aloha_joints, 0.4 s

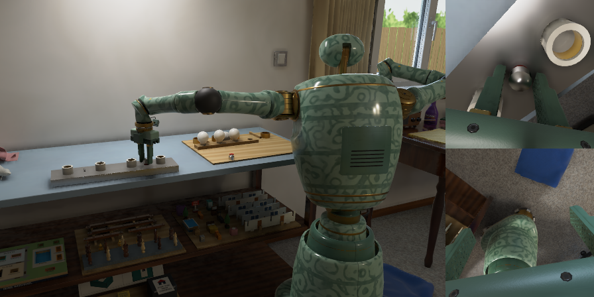R joints 138 72 -106 112 -118 124 16, 459 -369 171, 0 1 -100, -33 -94 -1, 110. L joints 87 118 -88 72 132 -95 119, 171 758 49, 0 0 -100, -67 -74 0, 33. Torso joints 189. Base. Camera -1302 655 522, 95 -13 -28, -13 -99 1
[1.519, 2.068, -1.539, 1.260, 2.296, -1.654, 2.075, 0.30, 2.402, 1.262, -1.849, 1.961, -2.067, 2.161, 0.286, 1.00, 0.189, 0.000, 0.000, 0.000]

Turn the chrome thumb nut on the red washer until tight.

[1.522, 2.070, -1.540, 1.262, 2.297, -1.652, 2.145, 0.00, 2.402, 1.261, -1.849, 1.960, -2.066, 2.161, 0.286, 1.00, 0.189, 0.000, 0.000, 0.000]
